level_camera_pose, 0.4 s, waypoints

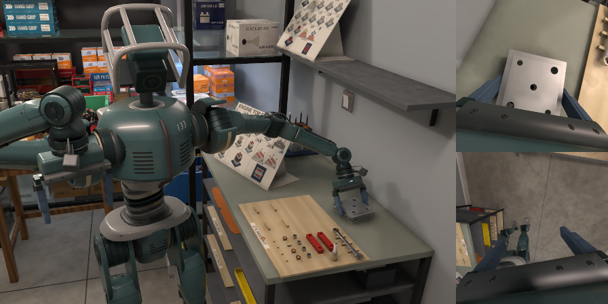R -289 424 701, 0 100 0, -82 0 -57, 110. L 492 820 1365, 21 86 -46, -92 1 -40, 110. Base. Camera 842, 0 40 92, 100 -1 0
R428606425500600500418500443110 L623705591521586454408501460110 B500500500

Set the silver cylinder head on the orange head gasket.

L623705591521586454408501460070
